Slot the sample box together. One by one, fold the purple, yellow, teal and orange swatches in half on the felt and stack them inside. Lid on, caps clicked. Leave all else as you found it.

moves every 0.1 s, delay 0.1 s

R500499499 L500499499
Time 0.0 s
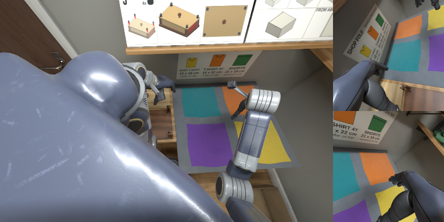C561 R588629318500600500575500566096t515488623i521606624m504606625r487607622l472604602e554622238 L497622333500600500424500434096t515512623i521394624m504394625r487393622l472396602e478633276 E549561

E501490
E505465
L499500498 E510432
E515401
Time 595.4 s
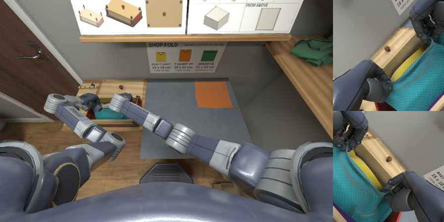C560 R436662348499600504471496596000t517550621i530554625m503553626r487548622l472550610e513611280 L394662348502600503474504403000t515453621i517442625m504447624r488450622l472448610e443626278 E500560

R501507505504500501500 L501507505504500499500
R501507505504500501500 L501507505504500499500
R502508504503499501500 L501507504504500499500
R502507504503500502500 L501507504503500499500t504475486
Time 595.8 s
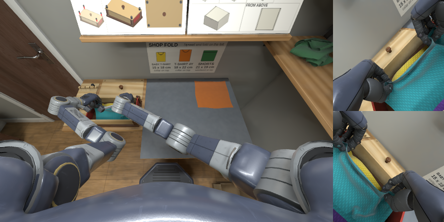C560 R437665351498600509471491595000t517550621i530554625m503553626r487548622l472550610e514611280 L394665351503600509474509404000t515453621i517442625m504447624r488450622l472448610e443626278 E500560

R502506503503500501500 L501506504503500500500
R501504502502500501500 L501504503m501508496
R501501501 L501502500501500500500
R501500500501500500500 L501499499
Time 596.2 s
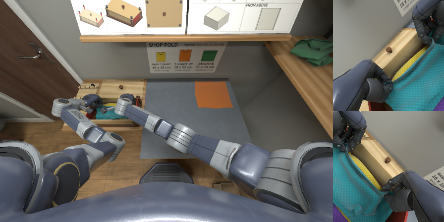C560 R437668353496599512471487595000t517550621i530554625m503553626r487548622l472550610e514612281 L394668353504599512474513404000t515453621i517442625m504447624r488450622l472448610e443626277 E500560

hold
hold
hold
hold
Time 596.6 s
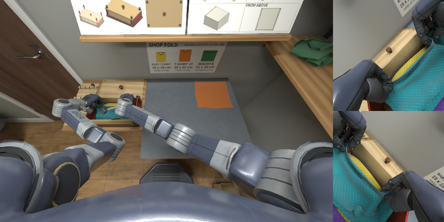C560 R437668353496599513471486595000t517550621i530554625m503553626r487548622l472550610e514611281 L394668353504599513474513404000t515453621i517442625m504447624r488450622l472448610e443626277 E500560

Rt502521488i490484493m501491495 L501499500t504477488i503521492m501507497
Rt500509495i491490496m501496497r500504500l500504500 L501500500t502489495i503514495m500503499r500496500l500496500
R501500500t499492502i493500499m501503499r500510500l499510501 L501500500t500505502i504504499m500497501r500492500l500492500
Rt500485504i498501499m501504500l500508500 L500500500t499512503i503499500m500494501l500493500
R501500500t500479505i498505499m501508500r500507499l500509500 Lt498515503i502496499m500491501r500492500l500493500
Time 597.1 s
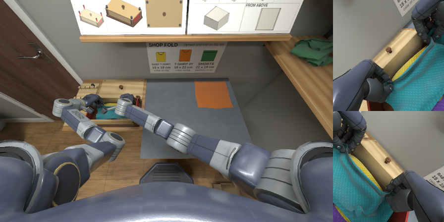C560 R437669353496599513471487595000t515550620i523557626m503555625r487552622l472554610e514611281 L394668353504599513474513404000t517455622i519442626m504446625r488447622l472445610e443626277 E500560

Rt500482504i498502499r500504500 L501500500t499513502m500495500r500496500
R502500500t500489501i500506500m500507500r500507500l501506499 Li501494500m500494500r500494500l500493500
Rt500497500i500503500m500503500r500505500l500504500 L502500500t500503500m500497500
R501500500t500498499i501505500m500504500r500506500l500506500 L501500501t500503500i500495500m500495500r500494500l500494500
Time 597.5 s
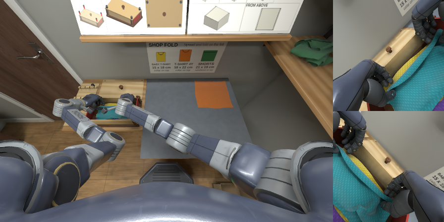C560 R437669354496599513471486595017t515529625i520561625m504562625r487560622l472563609e514611281 L394669353504599513474513404016t515470625i521438625m504439625r488439622l472437610e443626278 E500560

Rr500504500
hold
R501499499
hold
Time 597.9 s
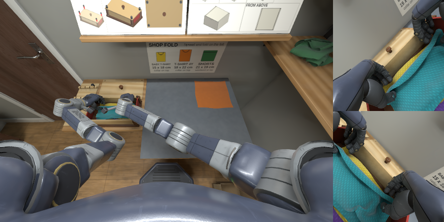C560 R437669354496599513471486595024t515527624i521566625m504566625r487567622l472569609e513611281 L394669354504599513474513404024t515472625i521433625m504434625r488433622l472432610e443625278 E500560

hold
R501497499 L501497499
R501495499 L501495499
R502492499 L501492500
R502490500 L501490500
R501489500 L501489500
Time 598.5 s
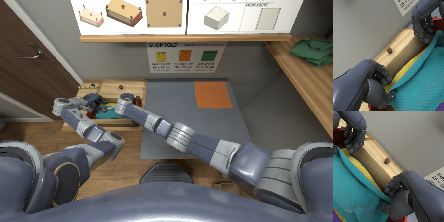C560 R437667354496599513471487595024t515527624i521566625m504566625r487567622l472569609e514611281 L394667354504599513474513404024t515472625i521433625m504434625r488433622l472432610e443625278 E500560

R501489500 L501489499
R501490499 L501489499
R501490498 L501489499
R501489498499500500500 L501489499
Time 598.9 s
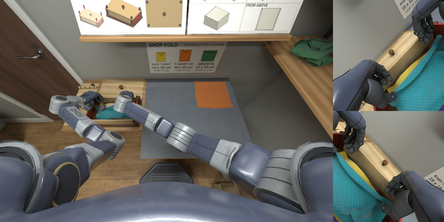C560 R437663355496599513471486595024t515527624i521566625m504566625r487567622l472569609e514611281 L393663354504599513474513404024t515472625i521433625m504434625r488433622l472432610e443625279 E500560

R501489498 L501490498499500500500
R500489498499500500500 L501490498
R501490498 L501489498499500500500
R501489498 L501489498
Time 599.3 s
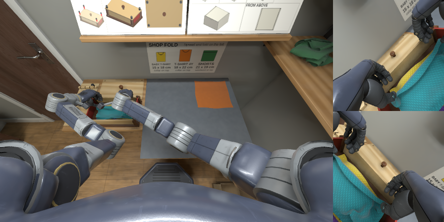C560 R437659354497599512471488595024t515527624i521566625m504566625r487567622l472569609e514611281 L394659354504599512474512404024t515472625i521433625m504434625r488433622l472432610e443624280 E500560

R501490498499500500500 L501489498499500501500
R501489498 L501489498e501496506
R501489498499500499500 L501490498499500500500
R501492498 L501491498
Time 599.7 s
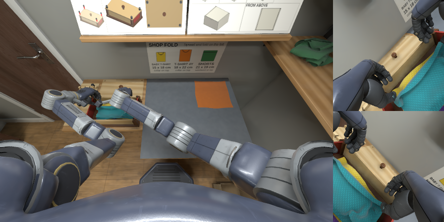C560 R437655354496599511471489595024t515527624i521566625m504566625r487567622l472569609e514611282 L394655353503599510474511404024t515472625i521433625m504434625r488433622l472432610e443624281 E500560

R500494498 L501493498
hold
R501498498
hold
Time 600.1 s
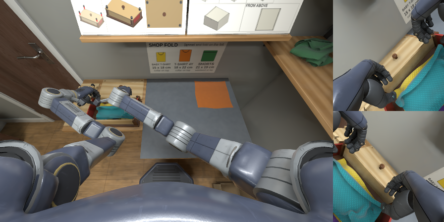C560 R436652353497599510471490595024t515527624i521566625m504566625r487567622l472569609e514610282 L394652353503599510474510404024t515472625i521433625m504434625r488433622l472432610e443623282 E500560

hold
R507498499499501500500t500498500i500502500m500502500r500502500l500502500 L502501497500499500500t500494500i500503500m500504500r500504500l500505500
R514496498t500495500i500505500m500504500r500504500l500505500 L505503495501498500500t500493500i500504500m500505500r500505500l500506500
R522494497499501500500t500494500i500506500m500505500r500505500l500505500 L508506494502498500500r500505500l500506500
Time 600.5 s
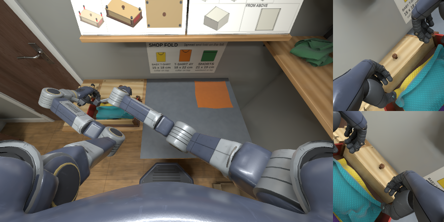C560 R437652353498600509471490595024t515527624i521566625m504567625r487567622l472569609e514611282 L394652353503599510475510404023t515472625i521434625m504434625r488434622l472432610e443623282 E500560

R528492496498501500500t500496500 L510508492502497500500t500494500i500504500m500505500r500505500l501506500
R530492496498501499500t500494500i500506500m500506500r500506500l500506500 L510509491502496500500t500495500i500504500m500505500r500505500l501506500
R530492496498501499500t500496500i500504500m500504500r500504500l500504500 L510509491502496500500t500495500i500504500m500505500r500505500l500506500
R529494497498500499500t500493500i500506500m500507500r500507500l500507500 L510509492502497500500t500495500i500504500m500505500r500505500l500506500
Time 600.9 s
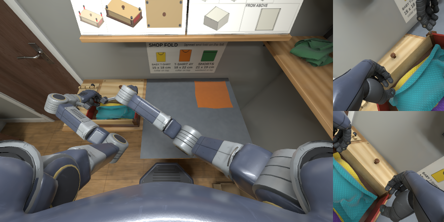C560 R448649352498600507473493596036t515521624i521573625m504572625r487573622l472575610e521617280 L397656350503599513479513403009t515464625i521439625m504441625r488441622l473441610e447627275 E500560

R529496498498500499500t500496500i500503500m500503500r500503500l500503500 L510509492502497499500t500495500i500504500m500505500r500505500
R531498498498501499500t500494500i500505500m500506500r500505500l500505500 L510509492503496499500i500504500m500505500r500505500
R531499498498500500500t500497500m500503500 L510509492503496500500i500504500m500504500r500504500
R530500499498500500500t500495500i500505500m500505500r500505500l501505500 L509510492503497500500i500504500
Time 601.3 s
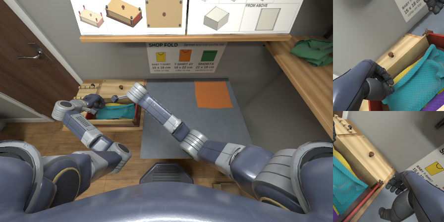C560 R461648351499600504473496596048t515515624i521578625m504578625r487579622l472581610e528621277 L401660347503599516485516403000t515458625i521444625m504447625r488447622l473446610e450630266 E500560

R531500499 L508511492503496499500i500505500
R531500499499500499500t500495500i500505500m500505500r500505500l501503500 L508512493504496499500t501494498i500502499m500502499
R530500499499500499500t500497500i500503500m500503500r500503500l500502500 L508512494504497500500t502483493i499507497m501505498
R530501499498500500500t500495500i500505500m500505500r500505500 L506512496505498500500t502481492i499508496
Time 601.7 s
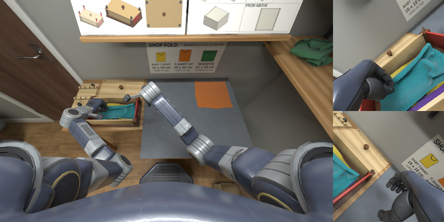C560 R474648351500600502473498596058t515510624i521583625m504583625r487584622l473586610e535625273 L404665344503598521490521403000t515458625i521447626m504449625r488449622l473447610e452633256 E500560

R530501499498500500500t500497500i500502500m500503500r500503500l500503499 L505512499505499500500t501489496i499505498m500503499
R525500500t500496500i500503500m500504500r500504500l500504499 L503511501504499500500t500498499i500502499m500501499
R517500500m500502500 L502508501503499500500
R509500499 L501504502502500500500i500502499
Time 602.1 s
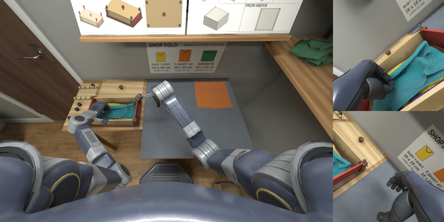C560 R486648351500600500473500596067t515506624i522587625m504588625r487588622l473590609e540628270 L406671344502596527493527404000t515455624i521446625m504450625r488449622l473447610e451634249 E500560

L501500503502500500500m500501500
L500499505502500500500r500502500l500502500
L501499505502500500500t502484494i499509497m500505498r500504500l500505500
L501498506503500500500t504471486i498516493m501508495
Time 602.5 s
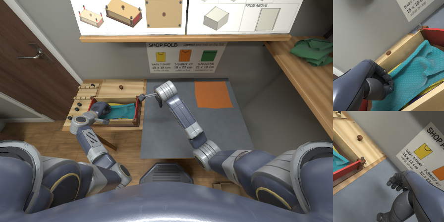C560 R488648351500600500473500596069t515504624i522589625m504589625r487590622l472591608e541628269 L406672346502595530493530405000t515456624i521446625m504450625r488449622l473447610e451634249 E500560

L501498506t505466481i498519491m501510494
L501497506502500500500t505468482m501509495
L501496506502500500500
L501496506502500500500
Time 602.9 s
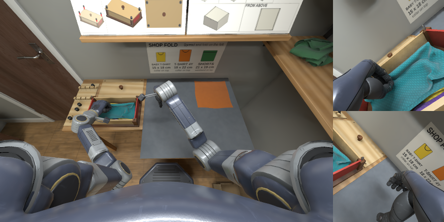C560 R488648351500600500473500596069t515504624i522589625m504589625r487590622l472591608e541628269 L406671349503594533493533406000t515451622i522445625m505451625r488453622l473451610e452633251 E500560

L500496506502500500500
L500497506502500500500
L501497506502500500500
L501497506502500500500
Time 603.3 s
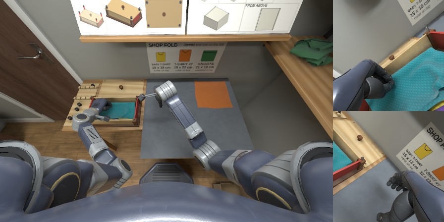C560 R488648351500600500473500596069t515504624i522589625m504589625r487590622l472591608e541628269 L406670352503593536493536407000t515450622i522446626m505450625r488453622l473451610e452633253 E500560

L501498506502500500500t504475485i497518492m500508496r500496500l500496500
L501498506t502483490i498513495m499506497
L501498507502500500500t501491495i498508497m499503499
L500499507t500500499i498503499m499501500
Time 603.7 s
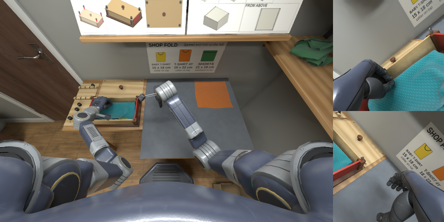C560 R488648351500600500473500596069t515504624i522589625m504589625r487590622l472591608e541628269 L406669355503592538493538408000t515450622i523446626m504450625r488450622l473449610e452633255 E500560

L500500506t499504500i499501500m500499501
L501500505501500500500
L501499503m500499500
Lr500502500l500501500
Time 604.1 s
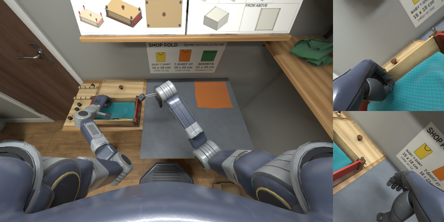C560 R488648351500600500473500596069t515504624i522589625m504589625r487590622l472591608e541628269 L406670358503592540493540409000t515454622i522445626m503451625r488449622l473448610e452632258 E500560

Lt501487495i499508496m501503498r500504500l500504500
Lt503475488i498515493m501506497
Lt504469484i498518491m501508496
Lm501508495
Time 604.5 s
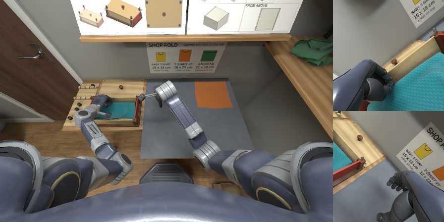C560 R488648351500600500473500596069t515504624i522589625m504589625r487590622l472591608e541628269 L406669359503592540493540409000t515451621i522446625m504451625r488452622l472450610e452632258 E500560

L501497499t504478488i500516493m501507496r500496500l500496499
L501493499499500500500t504486492i505514495m502505497r500496500
L501487499498500500500t502496496i503509497m501502499l500496500
L501483498498500500500t500508502i498500501m501499501
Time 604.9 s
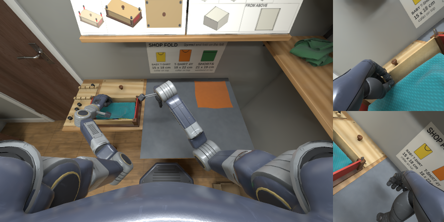C560 R488648351500600500473500596069t515504624i522589625m504589625r487590622l472591608e541628269 L406668359503592539493540408000t515445620i524447625m503451624r488450622l473449609e452632258 E500560

L502483497496501500500t499510502i499498501m500499501
L504484496494501501500i500499501
L505485496494502501500
L506486496494503501500
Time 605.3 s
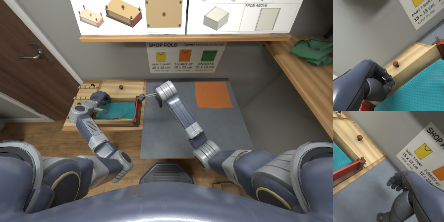C560 R488648351500600500473500596069t515504624i522589625m504589625r487590622l472591608e541628269 L407661358503594534492534406000t515449619i523445626m504452624r488449622l473447609e452632260 E500560

L505487495493502501500e503497512
L506487495493502501500
L507487495493502500500
L507487494493503500500
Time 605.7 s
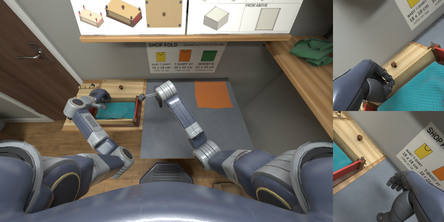C560 R488648351500600500473500596069t515504624i522589625m504589625r487590622l472591608e541628269 L409656356503597524489524404000t515451619i523444627m504453624r488449622l473447609e453631264 E500560

L508487494494503501500
L511488493494503501500
L514488493494504501500
L514489493494504501500
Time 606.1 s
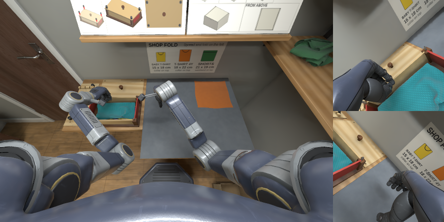C560 R488648351500600500473500596069t515504624i522589625m504589625r487590622l472591608e541628269 L413651353503599515484515402000t515451619i523444627m504453624r488449622l473447609e453630267 E500560

L513491494495503501500
L510493496496503501500
L506496497
L502498498m500498501
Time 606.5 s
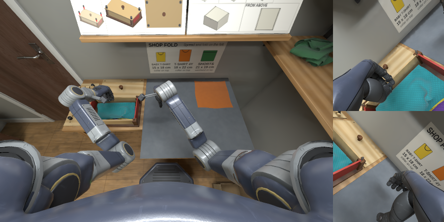C560 R488648351500600500473500596069t515504624i522589625m504589625r487590622l472591608e541628269 L418647350502600507479507402000t515451619i523444627m504453624r488449622l473447609e453629269 E500560

hold
Li499501500
hold
B502495496
Li500502499 B508483487
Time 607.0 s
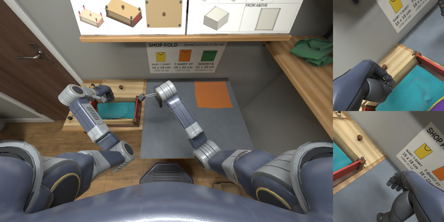C560 R488648351500600500473500596069t515504624i522589625m504589625r487590622l472591608e541628269 L418647350502600506479507403000t515451619i523444627m504453624r488449622l473447609e453629269 E500560

B514468477
B518457468
R507501502499500501500 B520451464
B520452465
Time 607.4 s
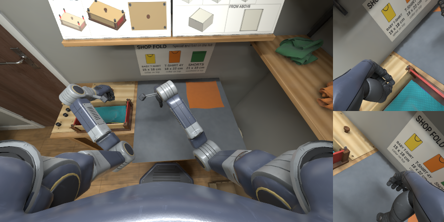C560 R490648351500600500473500596069t515504624i522589625m504589625r487590622l472591608e543628270 L420647351502600507479507403000t515451620i523444626m504453624r488449622l473447609e455629269 E500560

B517459470
B512472479
B506487490
hold
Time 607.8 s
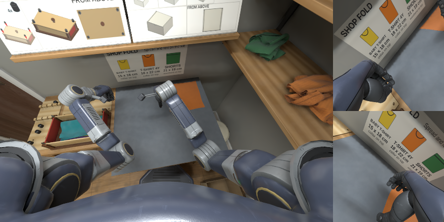C560 R487648350499600499473500596069t515504624i522589625m504589625r487590622l472591608e538628268 L417647349501600506479506403000t515451620i523444626m504453624r488449622l473447609e450629267 E500560

Lm500498500
hold
hold
hold
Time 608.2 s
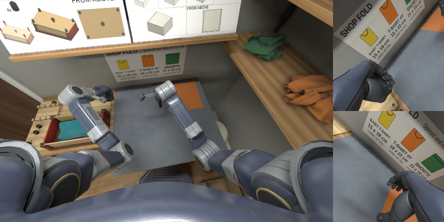C560 R488648351500600500473500596069t515504624i522589625m504589625r487590622l472591608e542628270 L419647350502600507479507403000t515451620i523444626m504452624r488449622l473447609e454629269 E500560

hold
hold
hold
R500499498
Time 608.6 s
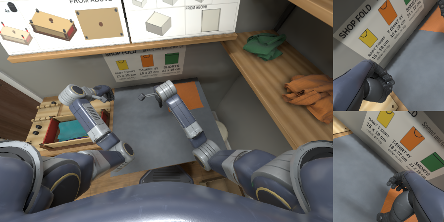C560 R488648351500600500473500596069t515504624i522589625m504589625r487590622l472591608e540628269 L418647350501600506479507403000t515451619i523444626m504452624r488449622l473447609e453629269 E500560

R501499499t500504500i499496500m500498500r500498500l500498501 L501499499
R505500502t500511500i499494500m500489500r500489500l500489501 L507500501t498506502i500501500m500497501r500499500l500499500
R510501504t500506500i500494500r500489500 L514500503t497511503i500499500m500494501r500496500l500496500
R516503507500499500500t500505500i500494500m500495500r500495500l500496500 L522501505500499500500t497518504i500493501m500492501r500493499l498491500
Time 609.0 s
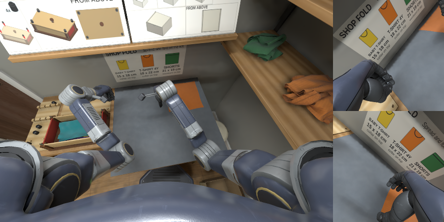C560 R489648351500600500473500596063t515508624i521585625m504586626r487587622l473588610e541628270 L419647350502600506479507403000t515451619i523444627m504452624r488449622l473447609e453629268 E500560

R520504509500498500500t500504500i500495500m500497500r500497500l500499499 L529502506t497514503i500496500m500492501r500494500l500494500
R523504510t501506500i500497500m500498499 L532502507499499501500t499513501i499491500m500489501r500492500l501493500
R524504510500498501500t501500500m500498500l500499500 L532502507t501504500i499498499m500494500r500496500l501497500
R524504511t501507500i500496500m500497500l500499500 L532503507500499500500t501508500i499493499m500490500r500491500l500492500
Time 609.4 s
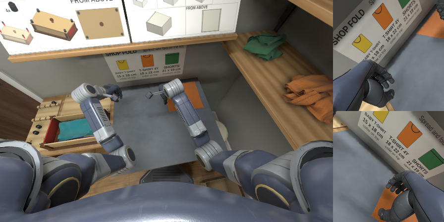C560 R496650355500600499471501596049t515515624i521579625m504579625r487579622l473581609e543629269 L430648353501600506480506402012t512467623i523439627m504443625r488441622l472439609e455630265 E500560

R523504511501499500500t499500500i500499500m500500501 L532503507t501502501i499498499m500496500r500496500l500495500
R522503510501498500500t499500500i500499500 L532503507499499500500t501507501i499493500m500492500r500491500l500491500
R523504510m500501500 L532502508t501503501i499496500m500496500r500496500l500496500
R523504511500499500500 L532502508500499500500t501507500i500492500m500492500r500492500l500492500
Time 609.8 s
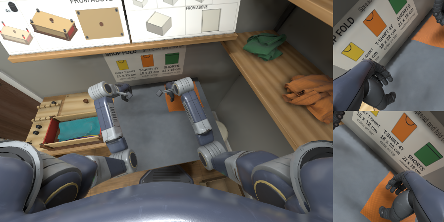C560 R506652360500600500469500595045t515517624i521577625m504577626r487579622l473580609e545629269 L444650357501600505481505402025t514473624i521433626m504434625r488434622l473432609e457631262 E500560

R523504511500498500500 L532502508500499500500t501501500i500499499m500498500r500498500l500498500
R523503510 L532502508500499500500t501507500i500493499m500493500r500493500l500492500
R522504510500499500500 L532503507500499500500t500502501i500498500m500498501r500497500l500498500
R521504511500498500500 L531504508500499500500t500506500i500494500m500494500r500494500l500494500
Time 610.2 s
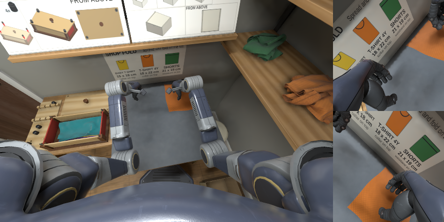C560 R516654365500600500467500594047t515516624i521578625m504578626r487579622l473580609e547628271 L458651361501600504483504402035t515478624i521428625m504428625r488427622l473425610e459630263 E500560

R521506511 L530506509m500497500e512496506
R521507512501499500500 L529509510500499500500t500503500
R520508512501499500500 L528511510
R519510512500498500500 L527512511
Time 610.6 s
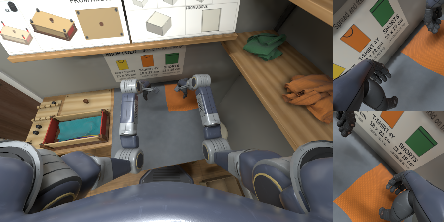C560 R525657370499600500464500593047t515516624i521578625m504578626r487579622l473580609e549627274 L471654365500600503484503401046t515484624i521422625m504422625r488422622l472420610e464629265 E500560

R518511512 L527513512500499500500
R518511512500499499500 L526513512
R518511512501499499500 L526513511
R518511512501498500500 L527513511
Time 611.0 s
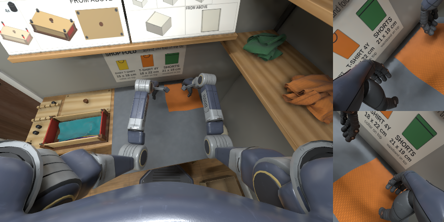C560 R534662376500600499462500593047t515516624i521578625m504578626r487579622l473580609e551625278 L483660370500600503485503401047t515484624i521422625m504422625r488422622l473419610e467627268 E500560

R518511512 L527513511
R518511512500499500500 L526513512500499500500
R518511512500499500500 L526513512
R518511513501499500500 L526513511
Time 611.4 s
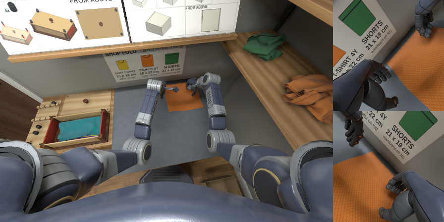C560 R542667382500600500460500592047t515516624i521578625m504578626r487579622l473580609e553623282 L495666376500600502486502401047t515484624i521422625m504422625r488422622l473419610e472623273 E500560

R518511512501499500500 L525513511501499500500
R514508510500499500500 L521510509
R511506507500499500500 L516507507
R505503503 L508504503
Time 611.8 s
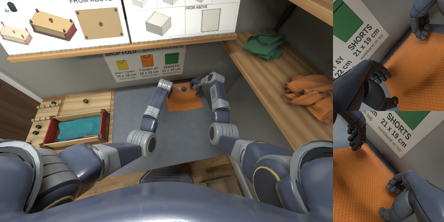C560 R549672387499600500459500591047t515516624i521578625m504578626r487579622l473580609e556619288 L506672381500600503487502401047t515484624i521422625m504422625r488422622l473419610e476618279 E500560

L502500500
hold
hold
hold
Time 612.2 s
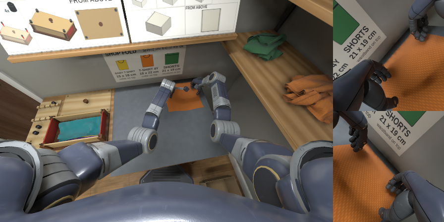C560 R551673389499600500458500591047t515516624i521578625m504578626r487579622l473580609e557618289 L508673382500600503487503401047t515484624i521422625m504422625r488422622l473419610e477616281 E500560

hold
L499500499
R498499499 L498500499
hold
hold
